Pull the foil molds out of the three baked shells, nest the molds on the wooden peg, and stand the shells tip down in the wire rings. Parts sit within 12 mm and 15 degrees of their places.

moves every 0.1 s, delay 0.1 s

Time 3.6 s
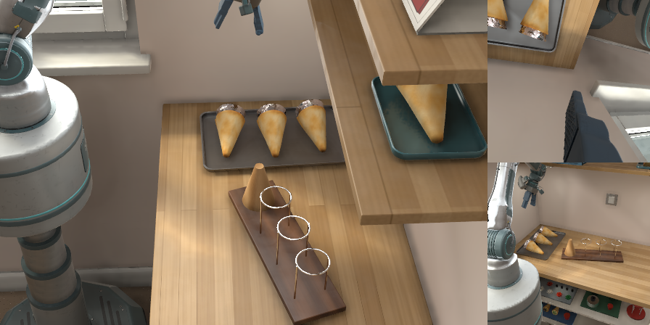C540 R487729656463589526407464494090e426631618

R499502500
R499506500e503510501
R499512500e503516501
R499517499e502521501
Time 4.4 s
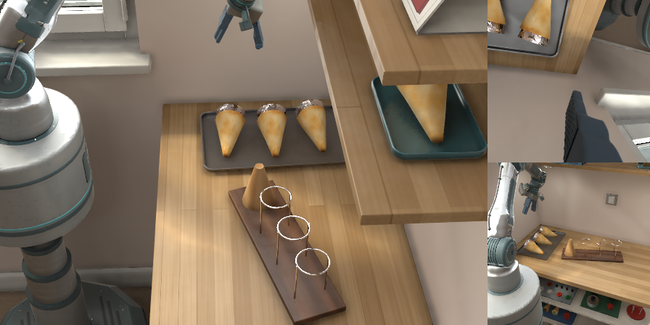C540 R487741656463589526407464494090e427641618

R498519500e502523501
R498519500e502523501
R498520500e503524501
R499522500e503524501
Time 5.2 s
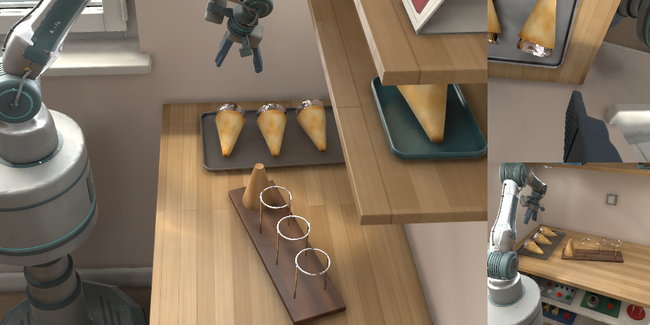C540 R487759656463589526407464494090e427659618

R499521500e503524501
R499521500e503524501
R499520500e502524501
R498521500e502524501
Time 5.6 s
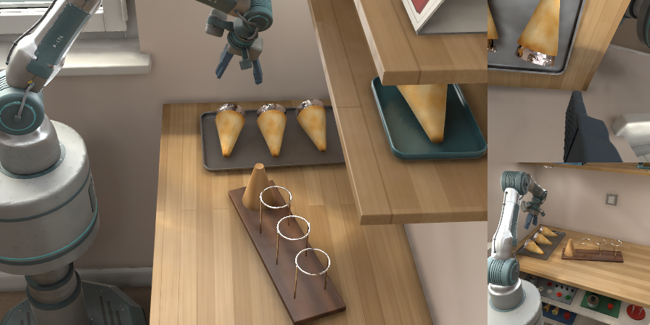C540 R487769656463589526407464494090e427668618

R499520500e502524501
R499520500e502524501
R499521500e503524501
R499520499e502523501
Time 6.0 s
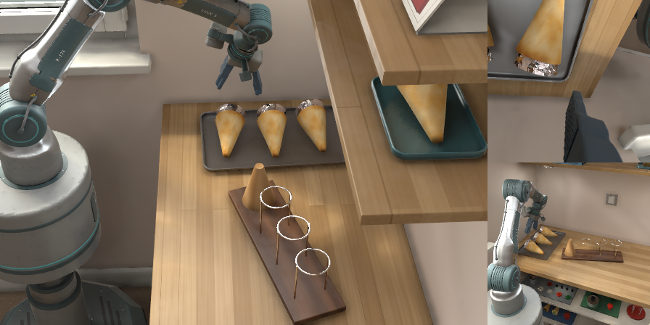C540 R487778656464589526407464494090e427678618

R499518499e502523500
R499514500e500522500
R499509500e501516500
hold
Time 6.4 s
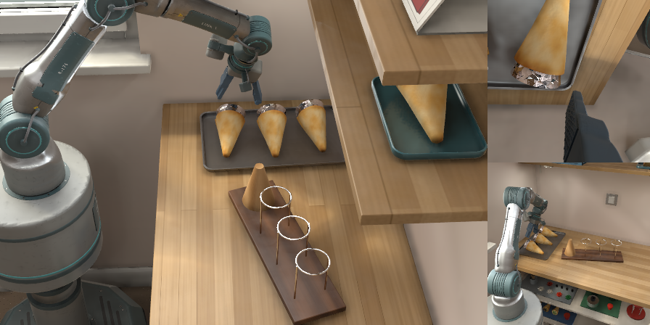C540 R487785656464589526407464494090e426686618

hold
hold
hold
hold
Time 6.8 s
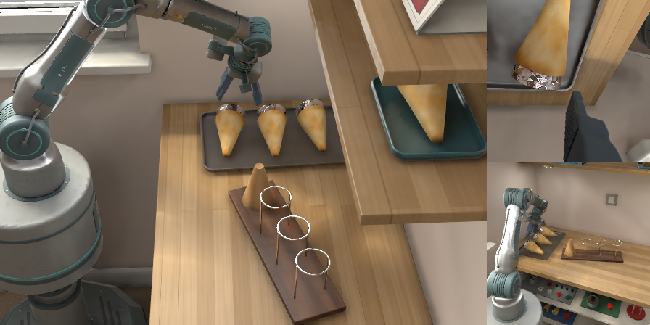C540 R487785656464589526407464494090e426688618

R496512505504502500500
R493524511509504501500
R492532515512505501500
R492532516513506500500
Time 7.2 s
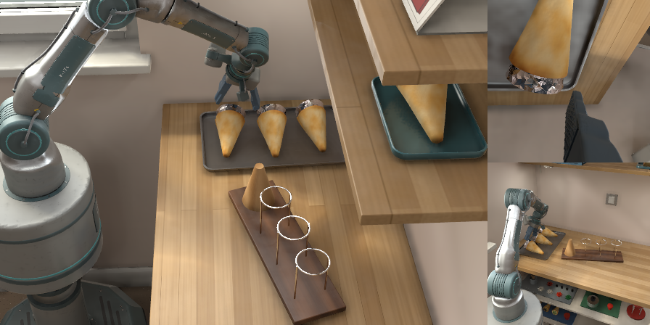C540 R486792659464586535407463495090e427688617

R491529516511506500500
R493522514508505500500
R498512509505502500500
R501504504
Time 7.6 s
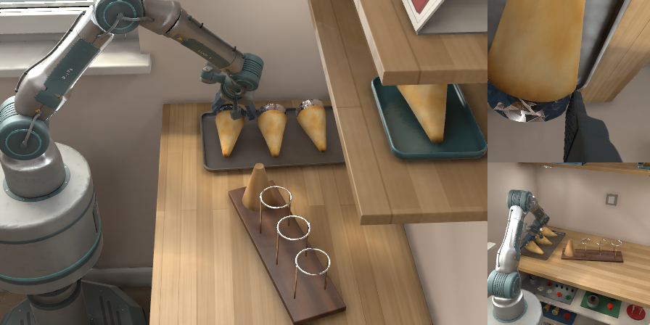C540 R483803665466581549407464496090e431691617

R502499500
hold
hold
hold
hold
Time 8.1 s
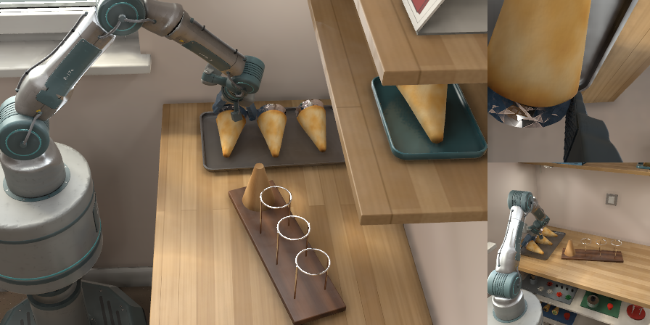C540 R484804666466580550407464496090e432692617

hold
R498498500
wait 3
R499498500500500500493
hold
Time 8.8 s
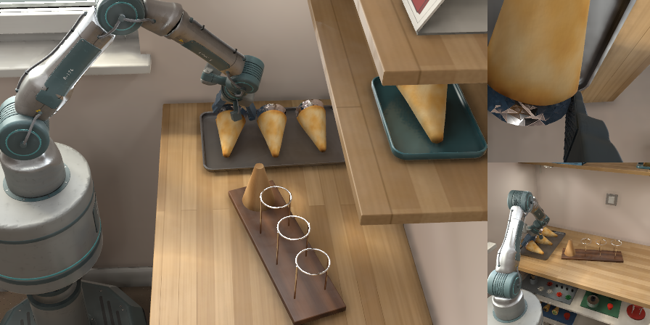C540 R483804666466580550407464496090e432692617

hold
hold
hold
hold
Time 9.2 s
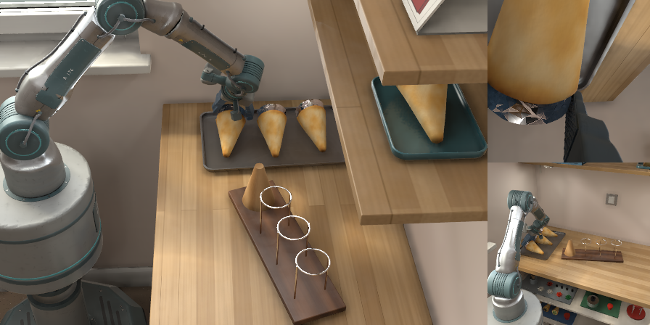C540 R483803666466580550407464496084e432692617

R499499500500500500497
hold
hold
hold
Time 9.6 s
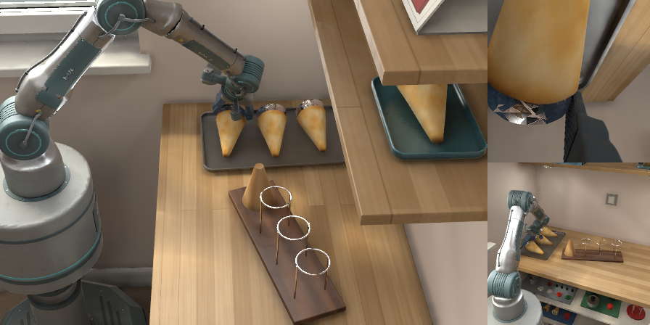C540 R483803666466580549407464496083e432692617

R499498504
R499496509
R501491517503500499500
R501484524507500499500
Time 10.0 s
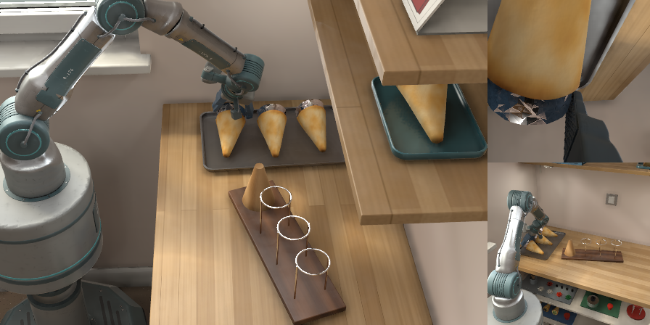C540 R484803667466580549407463496082e432692618

R501476527514500498500
R501470525520500498500
R501463520524500498500
R502457515526501497500
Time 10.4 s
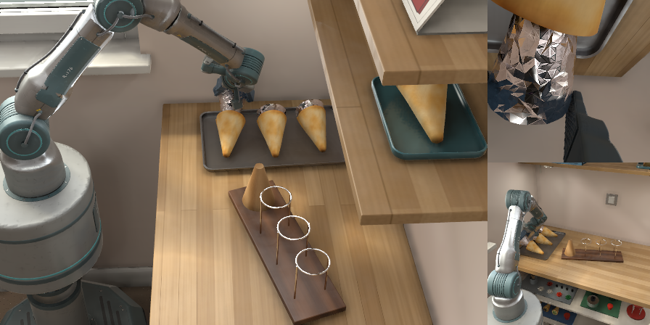C540 R484794678468571563406467489082e430691618

R502452510524501497500
R501449505520503499500
R501451498513507505500
R502457492508513512500
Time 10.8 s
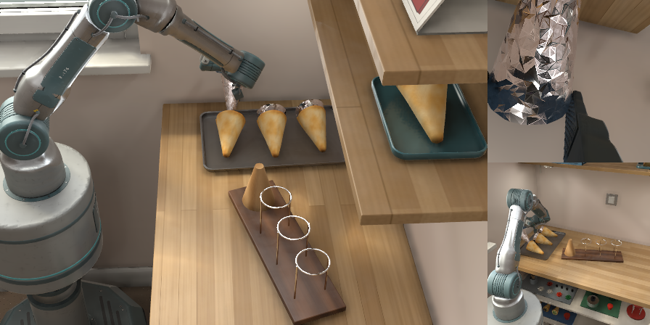C540 R485776683471548583405475482082e428688614

R505466484504521521500
R507475478503527529500
R511484471504530534500
R514490465505531536500
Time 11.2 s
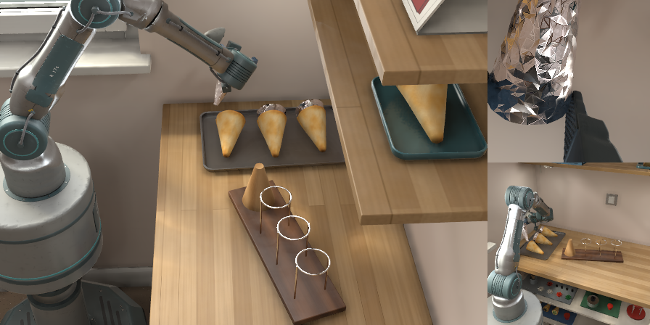C540 R488762677485536592413450505082e420682608

R517496459506531537500
R518499455508531537500
R520504451511531536500
R521506447512531535500
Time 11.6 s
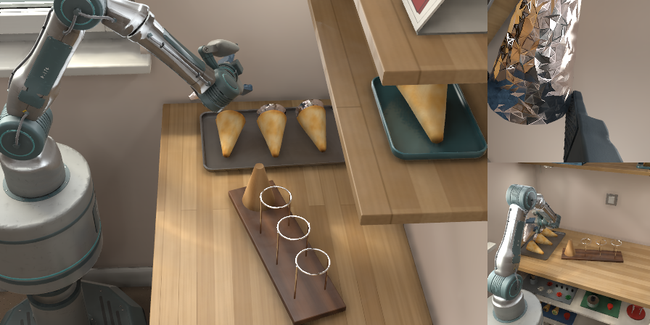C540 R495759661512526596459413529082e415679601

R522508443514531534500
R521508441516531533500
R519508439519531532500
R518507437521531530500
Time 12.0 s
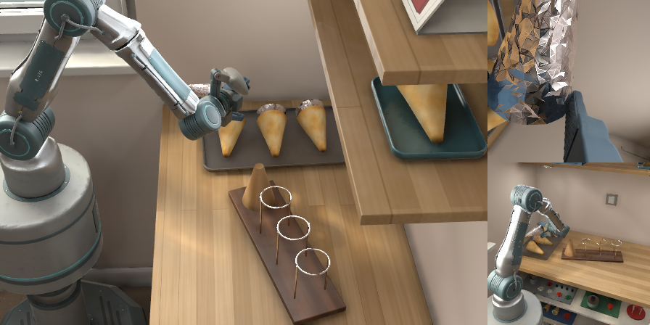C540 R504763637542521588517403515082e413679593

R517506436523531528500
R515506437525531527500
R512506439528531526500
R510508442529531524500
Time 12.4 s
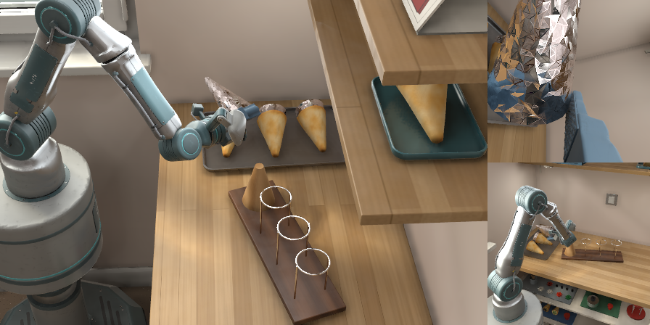C540 R511766611570518569552421468082e411678586

R509511447531530522500
R508514453531528520500
R507519460529525517500
R506525467525521514500
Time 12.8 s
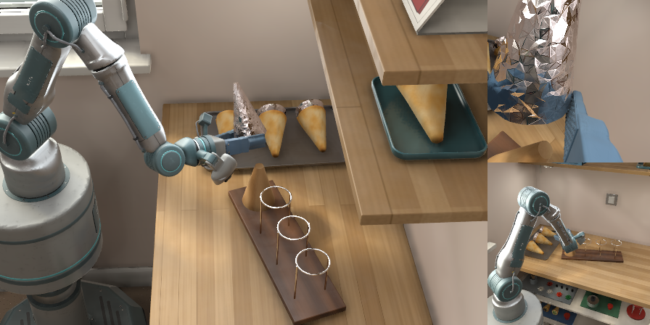C540 R515771588588519543547464419082e410679582

R506532475517514509500
R505537481509507505500
R504540487503503502500
R502539492
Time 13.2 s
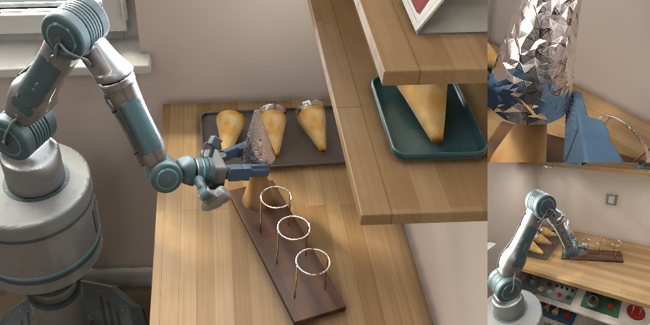C540 R517784576593523529531494405082e417684577

R501534496
R499527498
R498515499
hold
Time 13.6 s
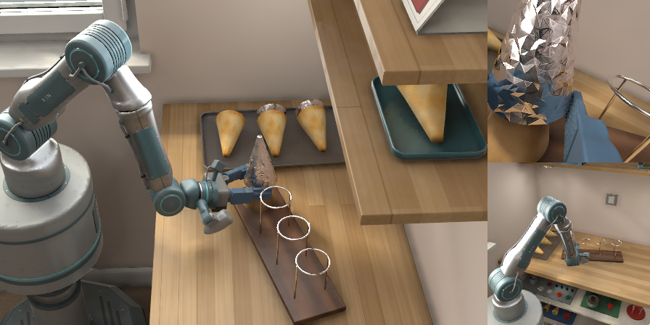C540 R518799574593523529531495405082e428694571

R499499501
hold
R499499501
hold
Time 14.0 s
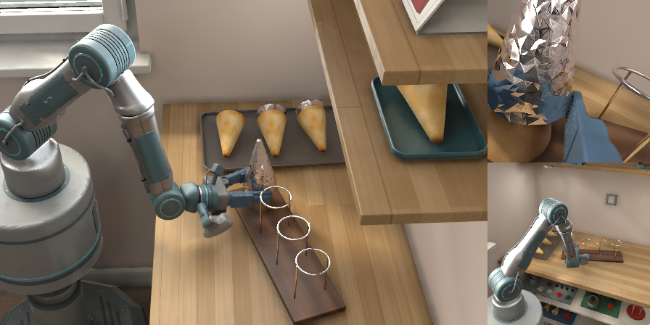C540 R518800574593523528530494405082e429695570

hold
R497503503
R494509505
R494510505
R497507503
